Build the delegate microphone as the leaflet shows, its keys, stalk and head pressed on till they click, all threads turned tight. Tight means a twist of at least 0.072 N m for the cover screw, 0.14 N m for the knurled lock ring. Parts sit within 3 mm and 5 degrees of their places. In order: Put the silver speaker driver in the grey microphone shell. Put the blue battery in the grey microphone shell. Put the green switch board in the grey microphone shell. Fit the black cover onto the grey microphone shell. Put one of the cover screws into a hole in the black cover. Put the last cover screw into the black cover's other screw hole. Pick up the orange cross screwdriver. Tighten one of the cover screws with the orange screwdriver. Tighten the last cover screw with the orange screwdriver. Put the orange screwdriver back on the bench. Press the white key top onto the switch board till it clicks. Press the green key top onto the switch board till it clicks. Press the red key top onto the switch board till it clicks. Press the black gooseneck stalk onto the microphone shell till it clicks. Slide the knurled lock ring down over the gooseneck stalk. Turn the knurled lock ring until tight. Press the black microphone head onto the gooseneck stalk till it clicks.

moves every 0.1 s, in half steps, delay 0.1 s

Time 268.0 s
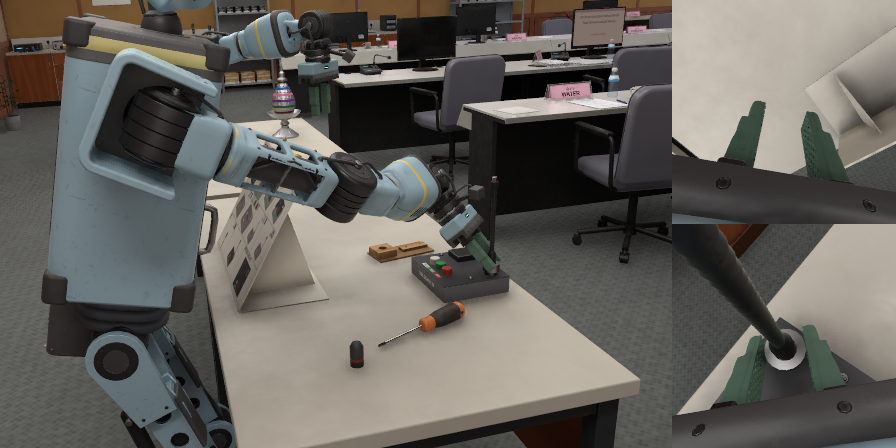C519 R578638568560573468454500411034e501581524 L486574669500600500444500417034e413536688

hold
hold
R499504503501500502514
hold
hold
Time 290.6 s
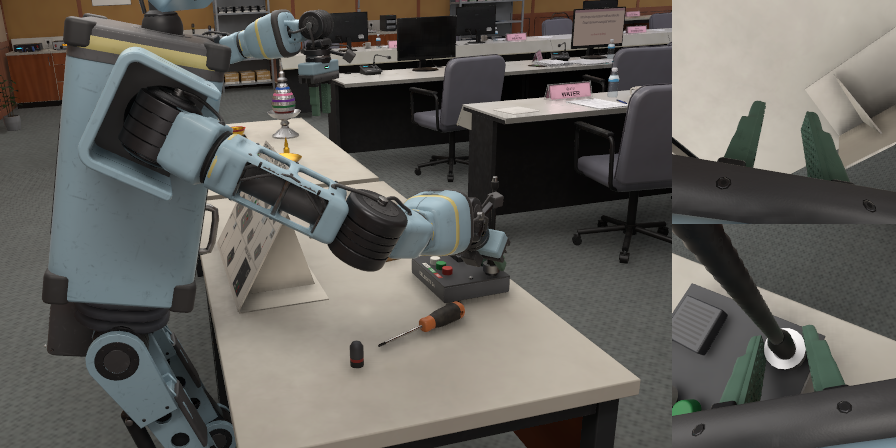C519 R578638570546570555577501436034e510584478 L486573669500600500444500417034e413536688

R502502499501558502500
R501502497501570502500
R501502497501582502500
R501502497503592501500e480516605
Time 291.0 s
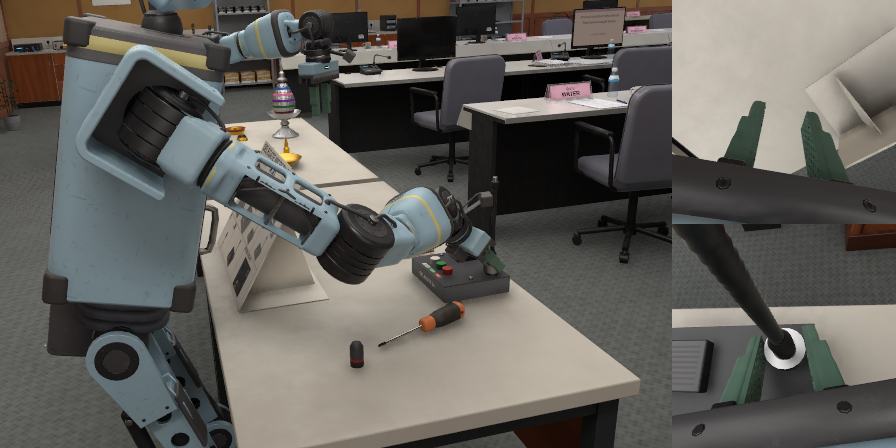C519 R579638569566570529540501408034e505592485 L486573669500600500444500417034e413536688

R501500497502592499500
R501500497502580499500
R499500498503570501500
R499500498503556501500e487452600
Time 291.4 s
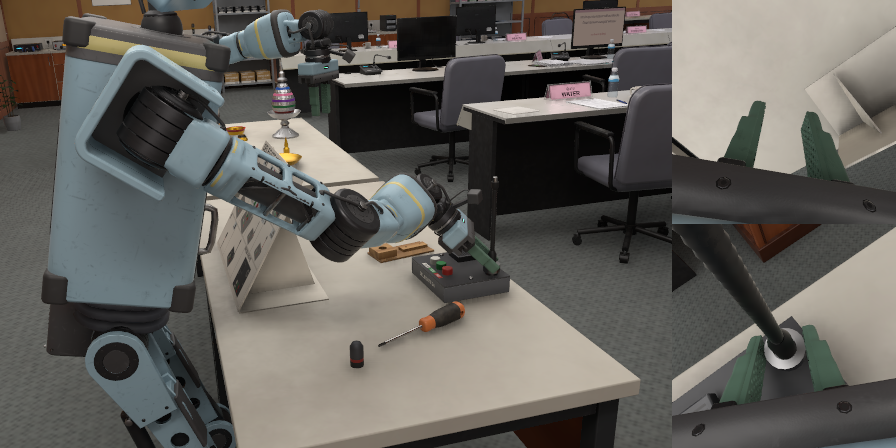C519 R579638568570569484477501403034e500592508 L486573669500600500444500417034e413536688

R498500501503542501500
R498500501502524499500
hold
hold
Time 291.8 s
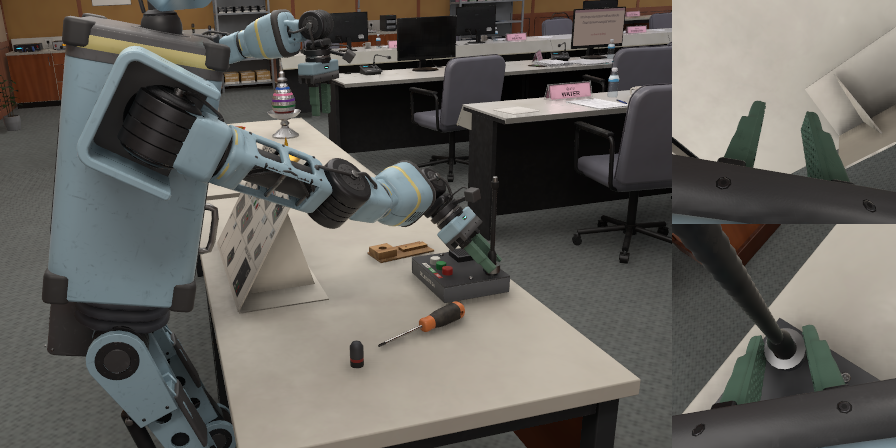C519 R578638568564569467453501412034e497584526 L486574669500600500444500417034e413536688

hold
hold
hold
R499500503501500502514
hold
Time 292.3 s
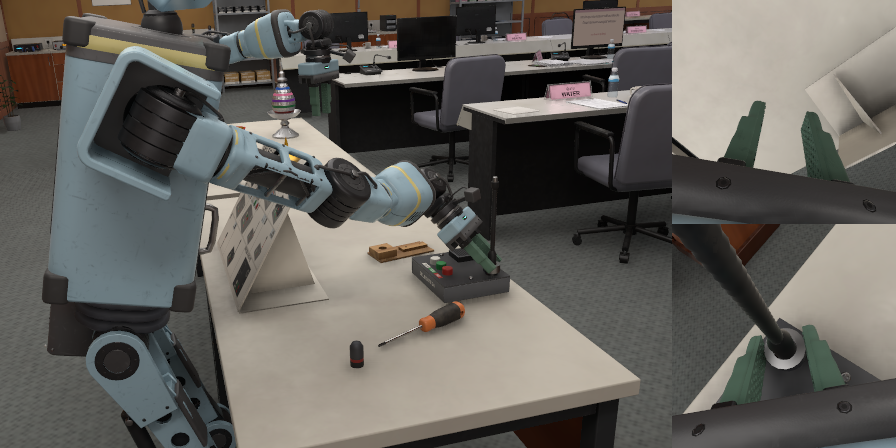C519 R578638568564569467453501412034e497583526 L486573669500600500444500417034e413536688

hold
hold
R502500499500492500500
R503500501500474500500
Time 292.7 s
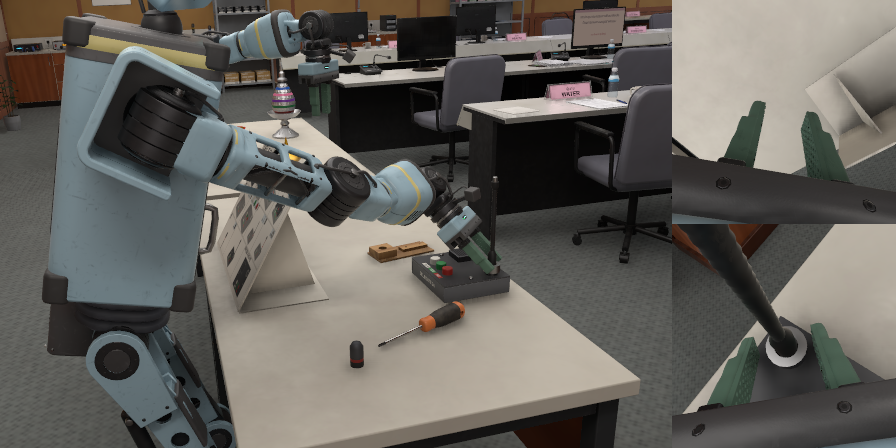C519 R578638568564570468453502412048e497583527 L486574669500600500444500417034e413536688

R501502502500458500500
R501502502502440499500e523544387
R500500504502426499500
R498500505500418500500
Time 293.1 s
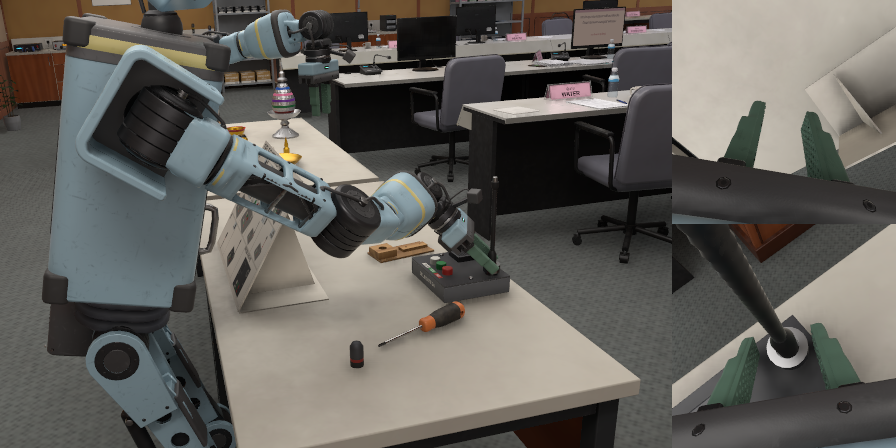C519 R579638569571570492487502401048e501591510 L486574669500600500444500417034e413536688

R497500510500410500500e521498386
R497498510500406500500e524476395
R498498505502418499500e522468422
R500496504502438499500
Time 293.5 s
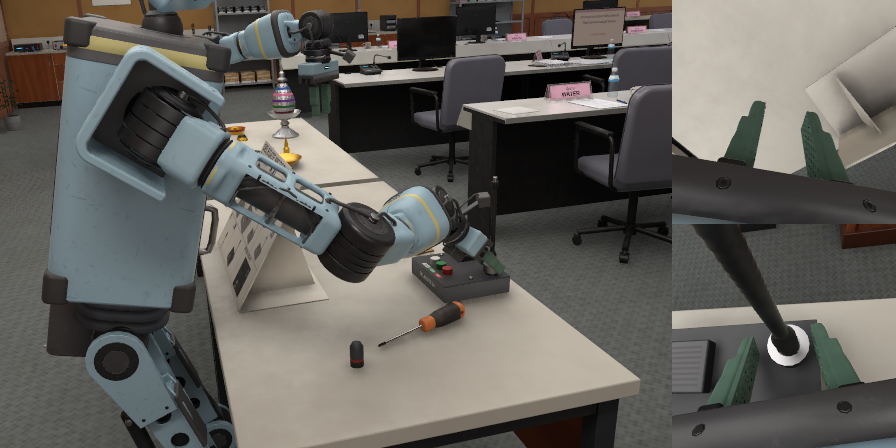C519 R578638570562570537550501413048e505592486 L486574669500600500444500417034e413536688

R500498504503450501500
R500498504501454502500
R502498499500456500500
R500498500500456500500
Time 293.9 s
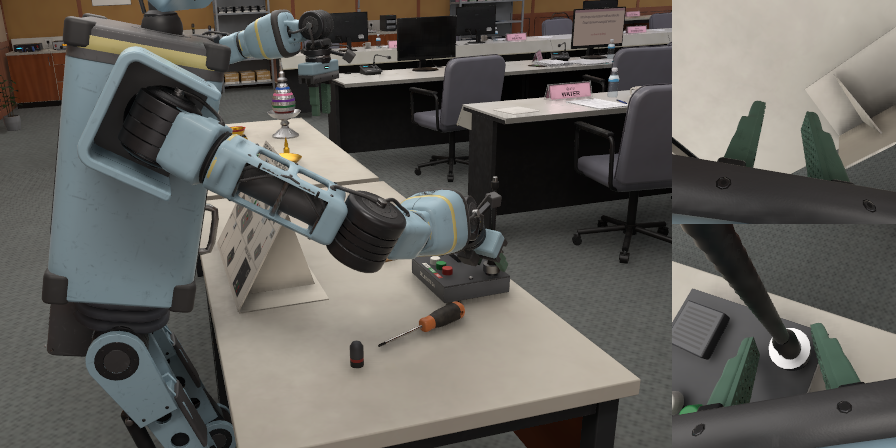C519 R577638571543570557579502438048e509585478 L486574669500600500444500417034e413536688

R498500501500458500500
R497498503500458500500
R497500503500456500500
R496500502500456500500
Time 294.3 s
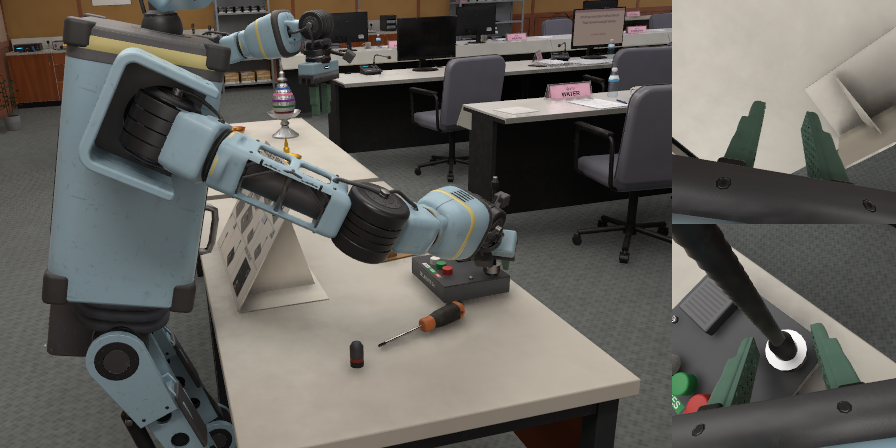C519 R577638571523570568594502465048e511582480 L486574669500600500444500417034e413536688

R494500502500458500500
R496498502499462498500
R498500501499466498500
R498500501500474500500
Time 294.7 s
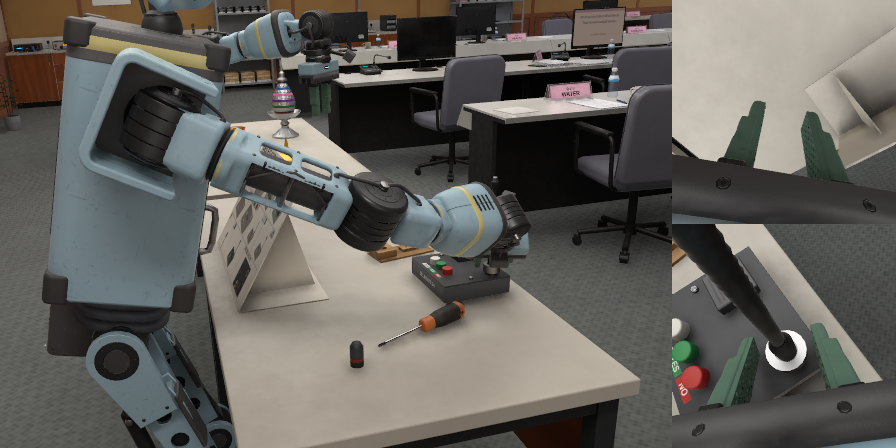C519 R576637571502569572600502495048e511581491 L486573669500600500444500417034e413536688

hold
R499500498499496498500
hold
hold
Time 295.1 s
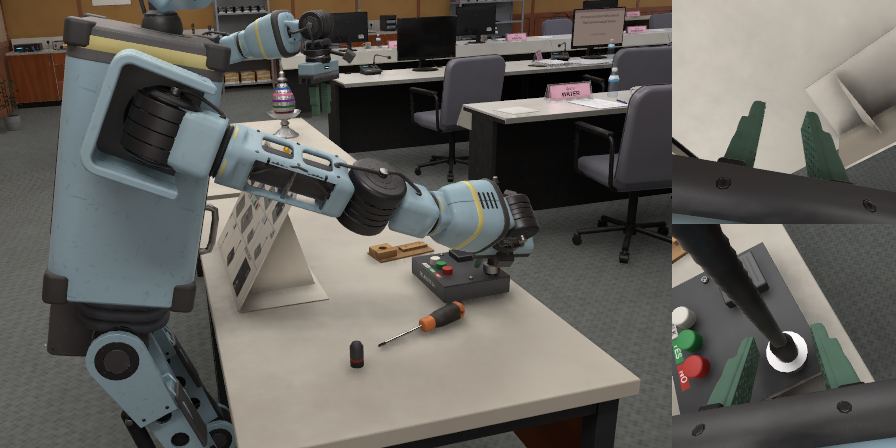C519 R576637571496569572600502504048e511578500 L486574669500600500444500417034e413536688

R501500502500502500460
R501500502500502500460
R500500500500500500460
hold
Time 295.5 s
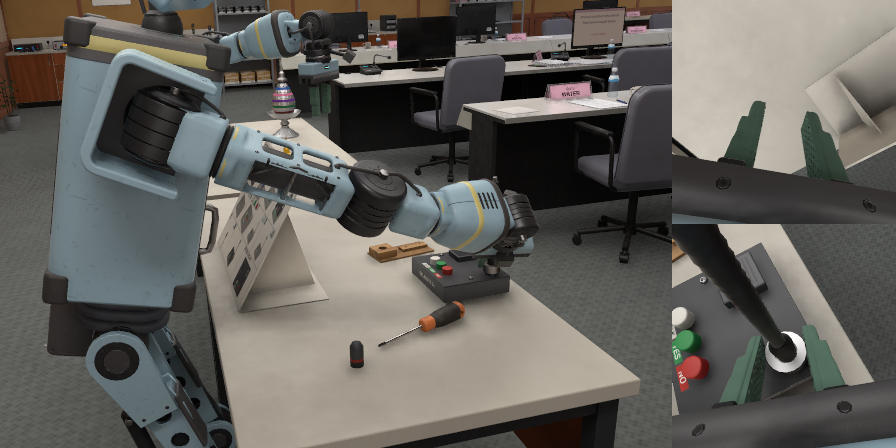C519 R576637572497569572600502503034e511578499 L486574669500600500444500417034e413536688

R500502500500506500500
R502502499500520500500
R502502499500530500500
R504502498500536500500e499514434
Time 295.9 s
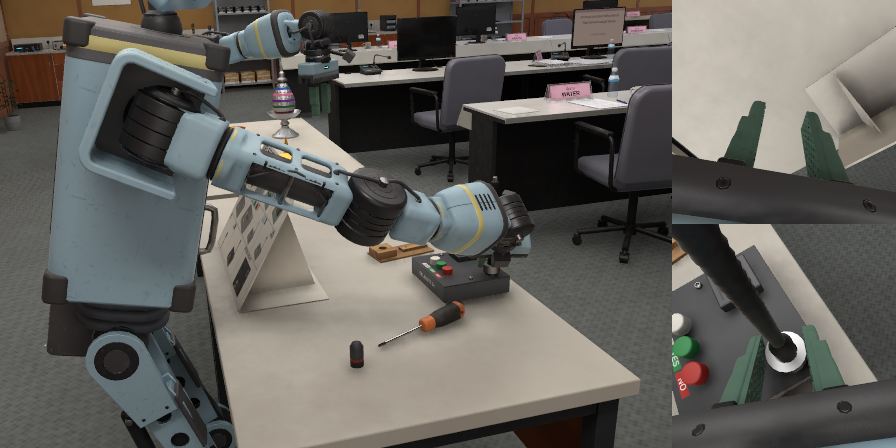C519 R576637572504569572600501493034e511580494 L486573669500600500444500417034e413536688

R504502498500540500500
R504502498500542500500
R502502499501542502500
R502502499501542502500e498500475
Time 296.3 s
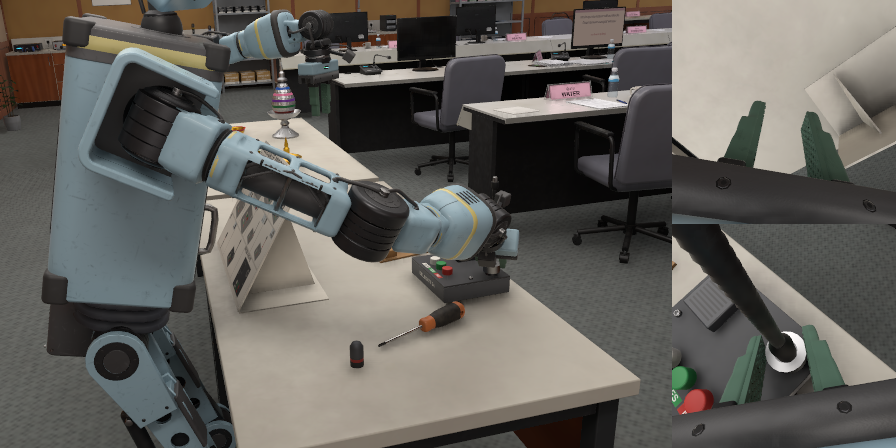C519 R577637571525569568593501464034e511582482 L486573669500600500444500417034e413536688

R500502500501542502500e492514486
R500504500501542502500
R498504501501544502500
R498504501501546502500
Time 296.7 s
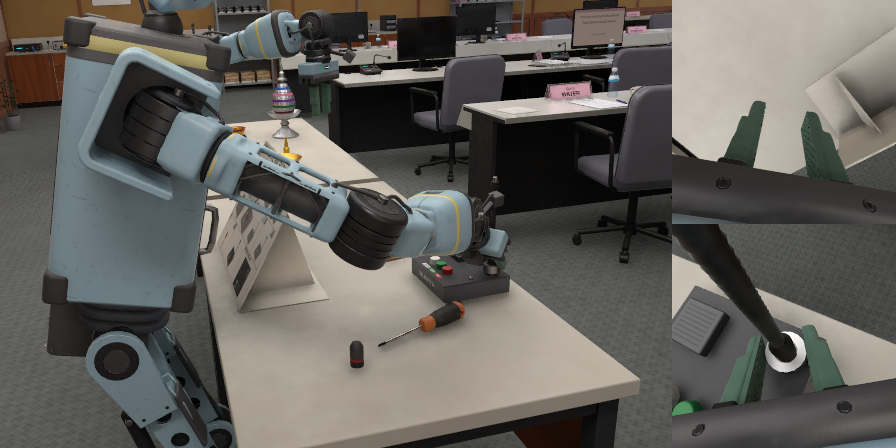C519 R578637571545569556577501437034e510583478 L486573669500600500444500417034e413536688

R498504501501554502500
R500504500501566502500
R499504498501578502500
R500504496501590502500
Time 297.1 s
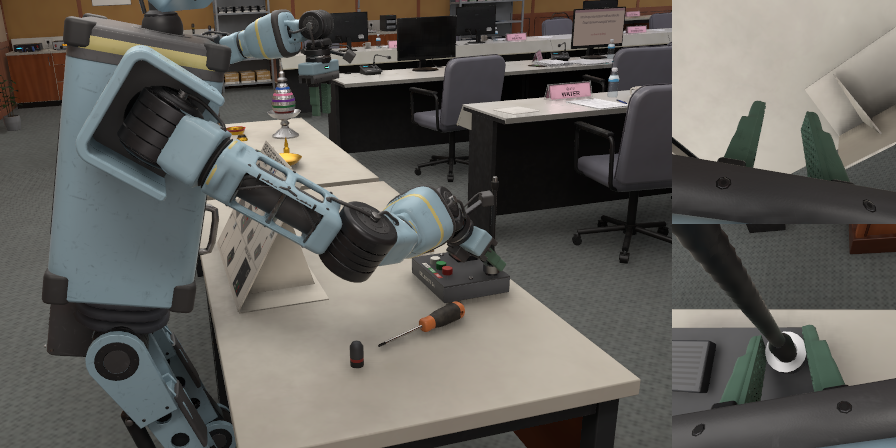C519 R579637570566569531542501409034e506591484 L486573669500600500444500417034e413536688

R498504496501592502500e479502619
R498504496503582501500
R498504496503572501500
R497504499503560501500
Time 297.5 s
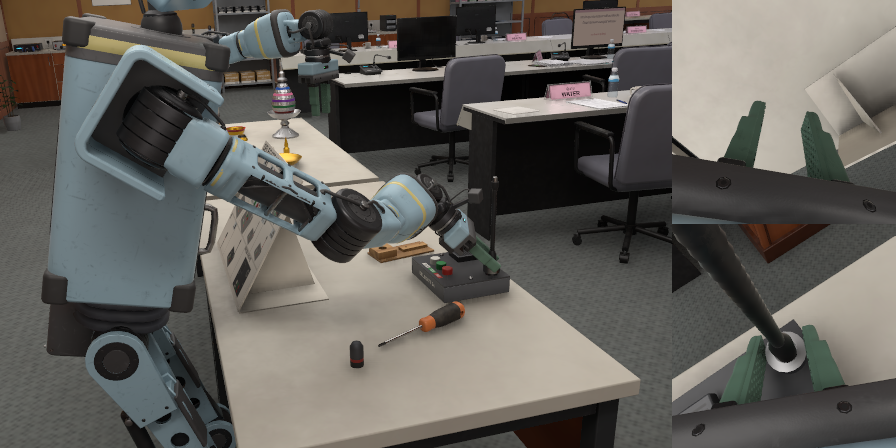C519 R579637568572568487480501402034e501592507 L486573669500600500444500417034e413536688

R497504499503546501500
R496504502501528502500
hold
hold
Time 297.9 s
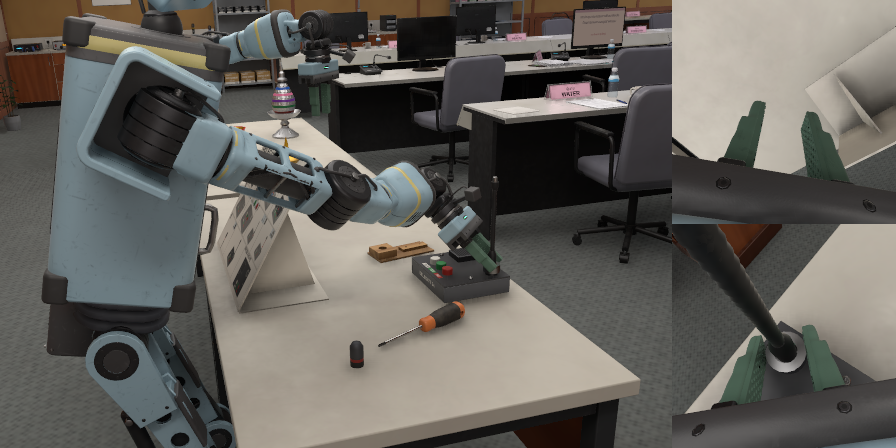C519 R579638567565568467453502412034e498584525 L486573669500600500444500417034e413536688

R497504503501500502515
hold
hold
hold
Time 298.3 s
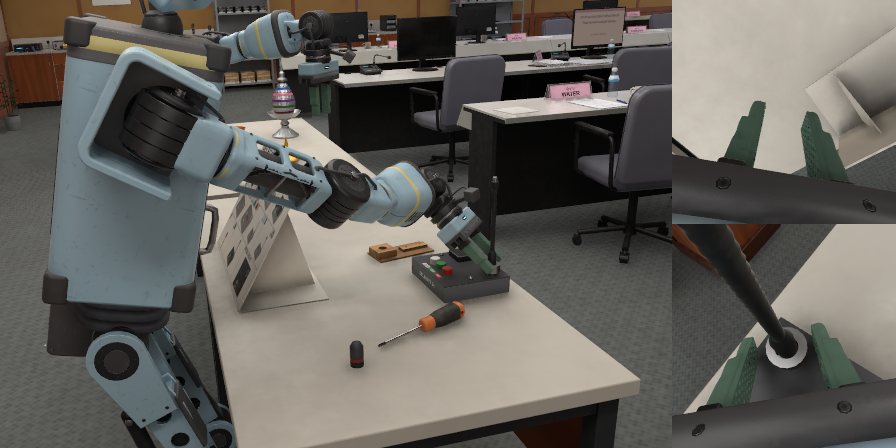C519 R578638568564569467453502412049e497584526 L486574669500600500444500417034e413536688

hold
R502500499500488500500
R503502503500470500500
R502504504500452500500
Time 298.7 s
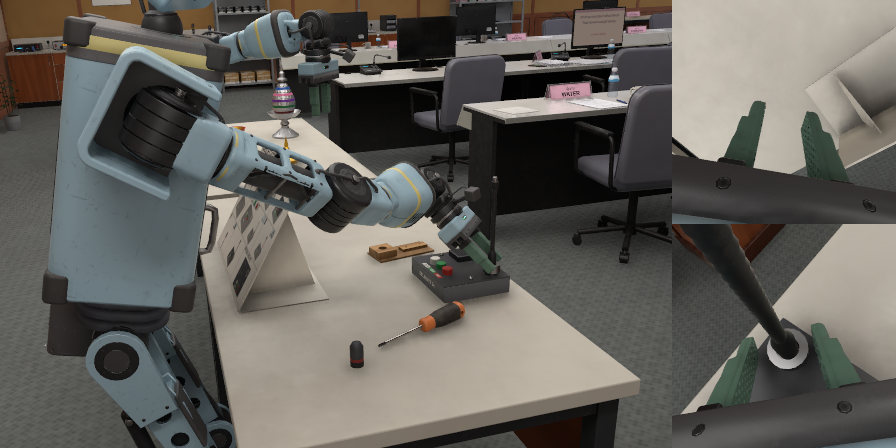C519 R579638568566569471458502409049e498585524 L486573669501600500444500417034e413536688

R500502504502434499500e522540383
R498502505502422499500
R499502507500414500500
R497502508500404500500e524492383
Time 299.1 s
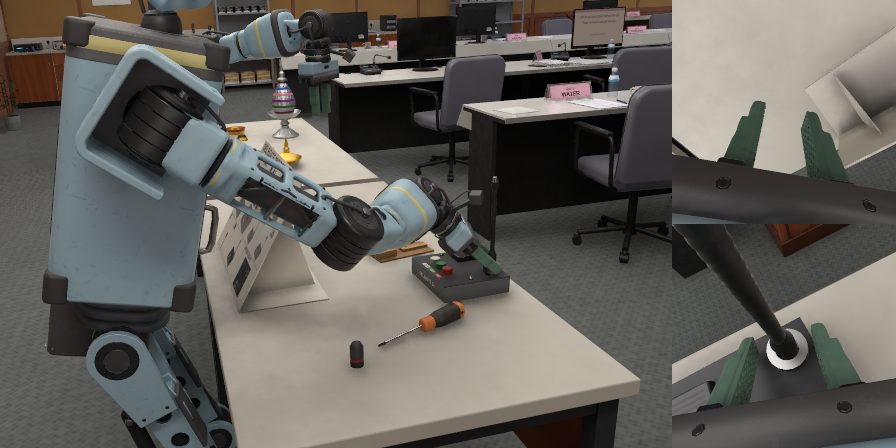C519 R579638569572569507507502400049e502593501 L486573669501600500444500417034e413536688

R497500508500408500500
R498500505502428499500
R498498505503444501500
R497500503501452502500
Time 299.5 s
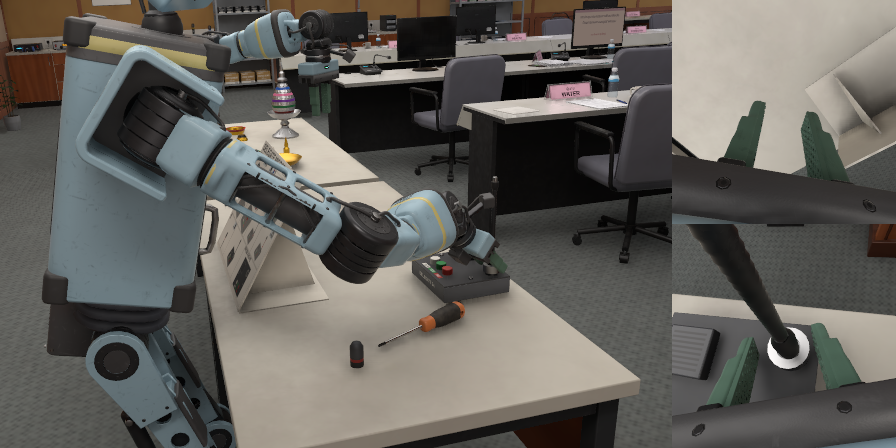C519 R578638571556568546562502422049e506590481 L486573669500600500444500417034e413536688

R499498503500452500500
R500500500500454500500
R500498500500458500500
R498498501500460500500
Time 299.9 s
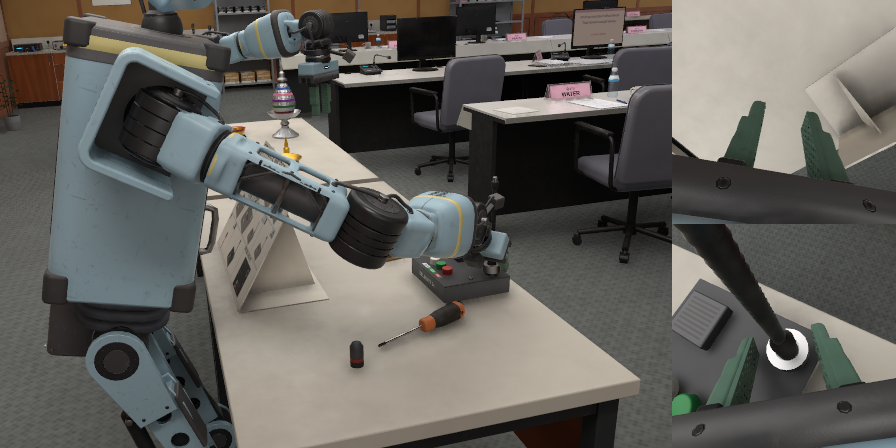C519 R578638571537569562585502447049e510583478 L486573669500600500444500417034e413536688

R494500502500458500500
R494500502500458500500
R494502502500458500500
R496500502500460500500
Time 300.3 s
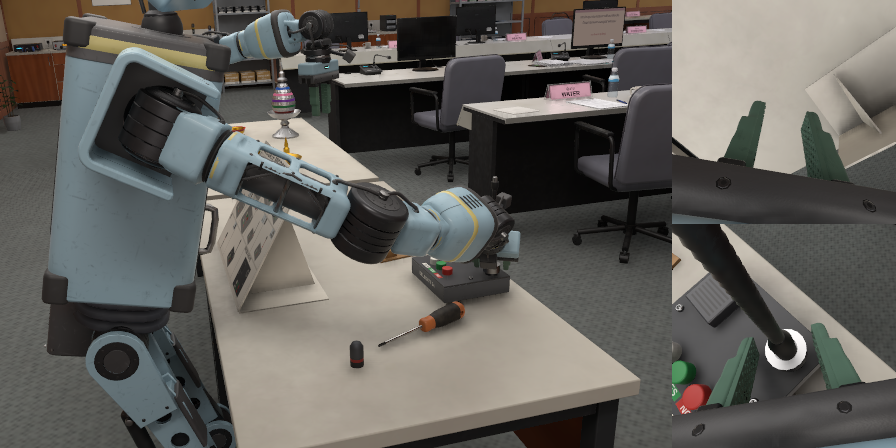C519 R577638571517569571597502475049e510583482 L486573669500600500444500417034e413536688

R496500502502466499500
R496500502502480499500
R498502501499494498500
hold
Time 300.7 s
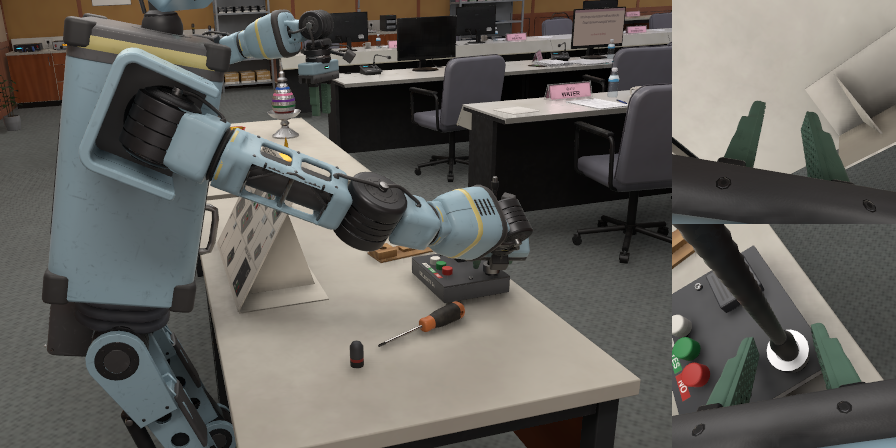C519 R576638572502568574600503495049e511581492 L486574669500600500444500417034e413536688

hold
R500500500500500500460
R500500500500500500460
R500500500500500500460
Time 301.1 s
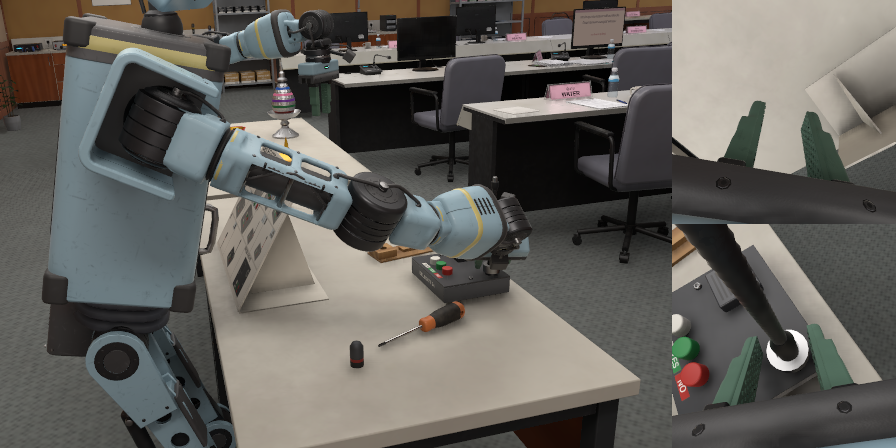C519 R576638571503568573600502494036e511581492 L486573669500600500444500417034e413536688

hold
R500500500498508501500
R503500501498526501500
R503500501500542500500e500506435
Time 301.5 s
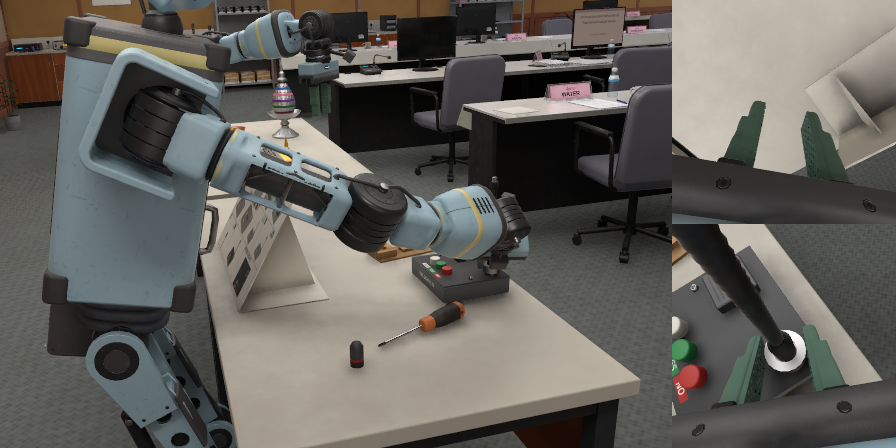C519 R576638571506569572599502490034e511582491 L486573669500600500444500417034e413536688

R503500501502546499500
R503500501502542499500
R501500502503540501500e498500475
R499500503501540502500e492514486
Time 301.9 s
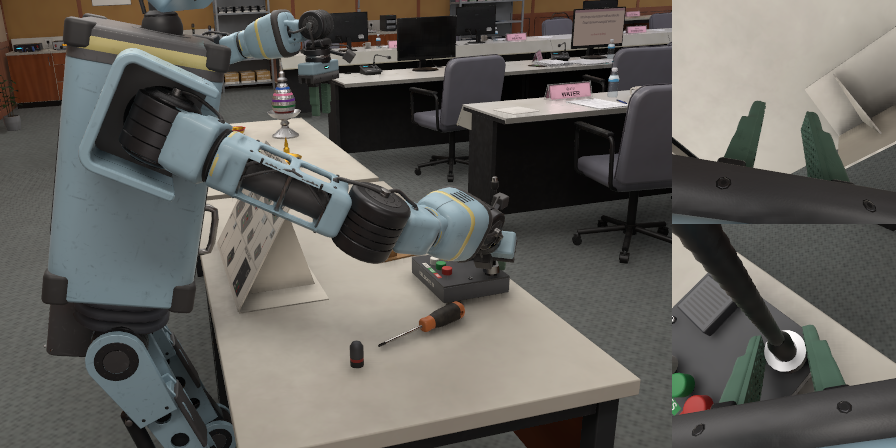C519 R577638571530568567591501458034e511581480 L486573669500600500444500417034e413536688

R499500503501540502500
R499500503501544502500
R499500503501548502500
R499500503502552499500
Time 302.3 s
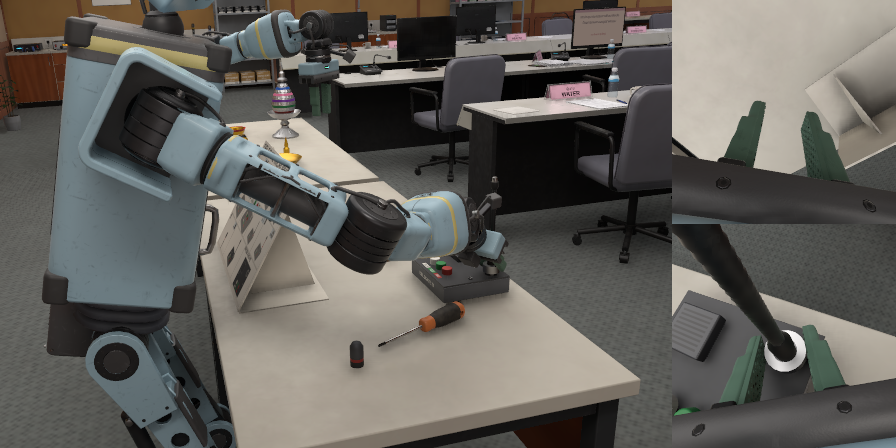C519 R578638570550569553572501431034e509585478 L487573669500600500444500417034e413536688

R499500503502554499500
R501500502501570502500
R502500499501592502500e475524603
R501498497502596499500
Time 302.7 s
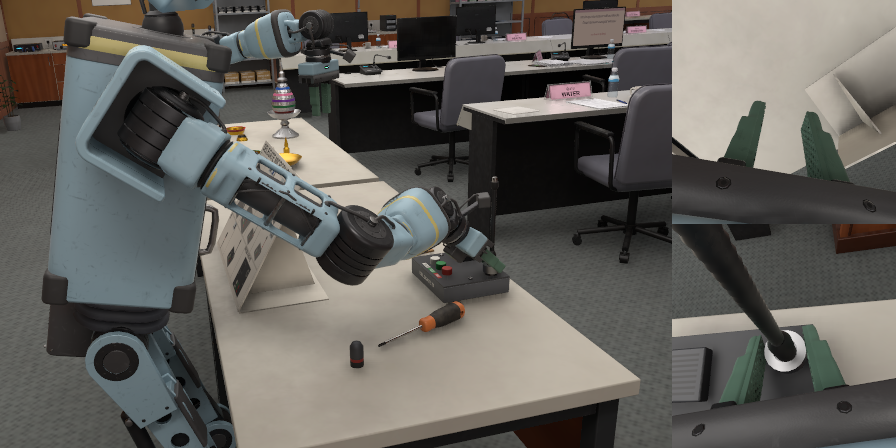C519 R579638569569568523531501405034e505593486 L486573669500600500444500417034e413536688

R501498497502584499500
R501498497502576499500
R499498498502564499500
R499498498500550500500
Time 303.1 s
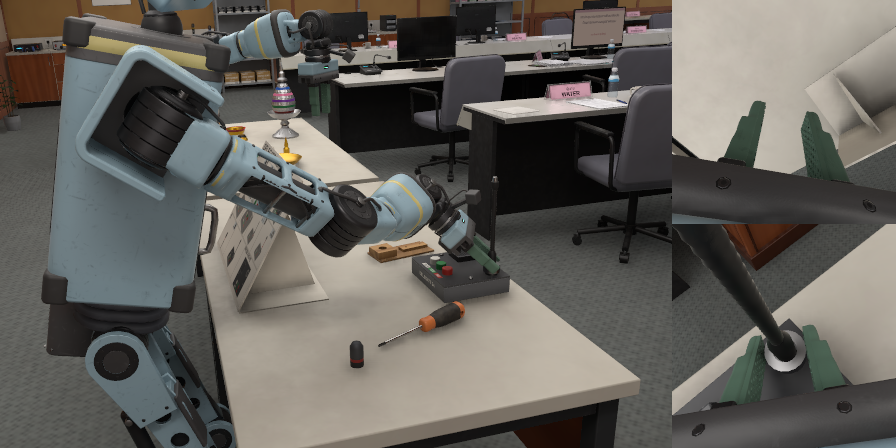C519 R579638568571567479470501404034e500592512 L486573669500600500444500417034e413536688

R497496499501532502500
hold
hold
hold
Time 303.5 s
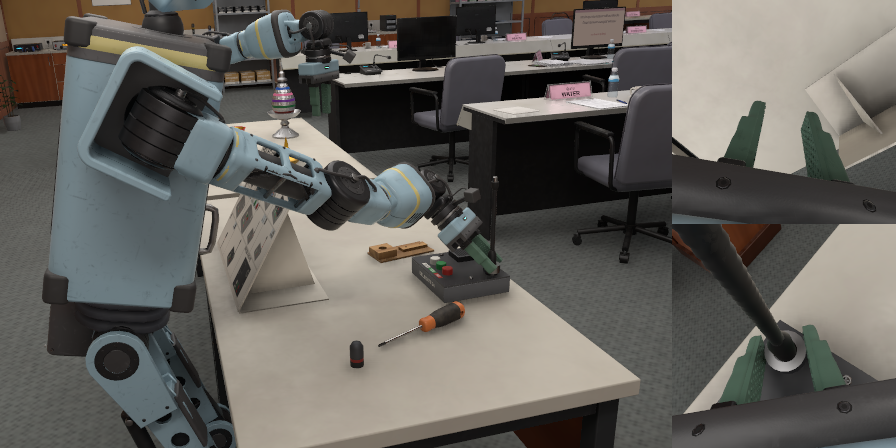C519 R579638567565568466453501412034e497585526 L487574669500600500444500417034e413536688

R498496501500500500514
hold
hold
hold
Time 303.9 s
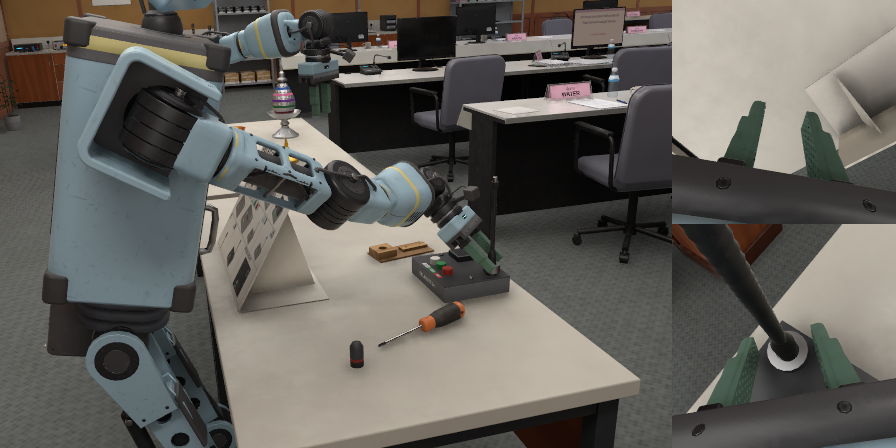C519 R579637568566568467453502412048e497584526 L486573669501600500444500417034e413536688

hold
R503502501500490500500
R502502504500474500500
R501502502500456500500e519542408
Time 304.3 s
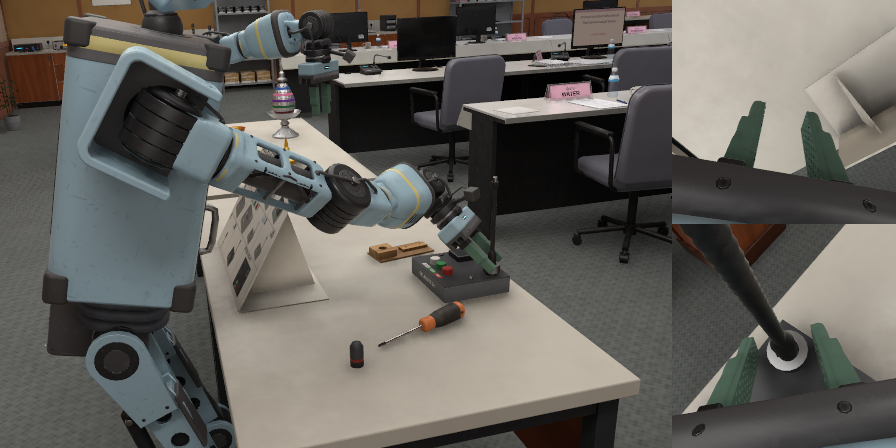C519 R579638568567568470458501409048e497586524 L486574669500600500444500417034e413536688

R502500504500440500500
R500500504500430500500
R497500508500422500500
R497498508500420500500e519500393
